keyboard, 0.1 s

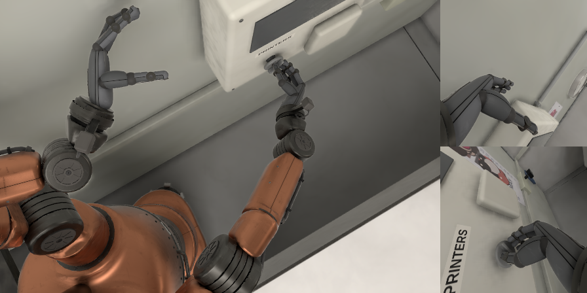R 144 934 323, -49 0 87, 67 64 38, 23, tips 12 22 105, 18 57 105, 3 57 106, -10 57 102. L -106 565 229, 90 -8 42, 43 20 -88, 81, tips 13 10 103, 18 -89 104, 3 -89 105, -11 -90 102. Camera 2292, 0 99 14, 100 0 0

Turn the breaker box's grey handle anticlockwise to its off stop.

R> x1
